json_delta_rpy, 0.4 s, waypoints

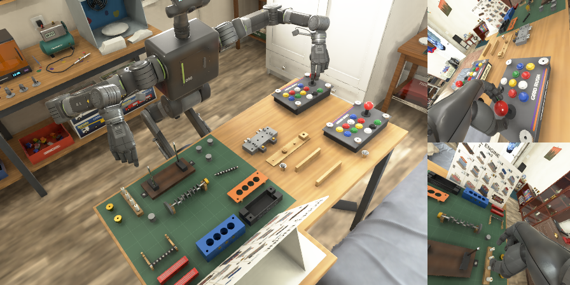R 369 -459 993, 0 0 -100, 95 -30 0, 19, tips 14 23 124, 15 71 126, 6 43 74, -10 41 66, -22 39 60. L 404 441 898, 0 1 -100, -72 69 1, 39, tips 15 -20 124, 24 -73 125, 7 -74 126, -10 -40 66, -21 -40 59. Base. Camera 1123 -638 1735, -59 39 -70, 63 77 -10

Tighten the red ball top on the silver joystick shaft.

{"right": {"position": {"x": 0.0, "y": -0.1, "z": 0.0}, "grip": 0.19, "thumb": {"thumb_x": 0.1, "thumb_y": 0.6, "thumb_z": 0.0}, "index": {"index_x": -0.2, "index_y": -0.7, "index_z": 0.8}, "middle": {"middle_x": 0.0, "middle_y": 0.0, "middle_z": 0.1}, "ring": {"ring_x": -0.1, "ring_y": -0.1, "ring_z": -0.5}, "little": {"little_x": 0.2, "little_y": 0.5, "little_z": -0.5}}, "left": {"position": {"x": 0.3, "y": -0.7, "z": 1.2}, "rotation": {"roll": -0.5, "pitch": -0.1, "yaw": 45.4}, "thumb": {"thumb_x": 0.0, "thumb_y": -0.1, "thumb_z": 0.0}, "index": {"index_x": 0.0, "index_y": 0.1, "index_z": 0.0}, "middle": {"middle_x": 0.0, "middle_y": 0.1, "middle_z": 0.0}, "ring": {"ring_x": -0.1, "ring_y": -0.2, "ring_z": -0.2}, "little": {"little_x": 0.3, "little_y": 0.0, "little_z": 0.1}}, "base": {"forward": -0.1, "left": 0.0, "turn_left": 0.0}}
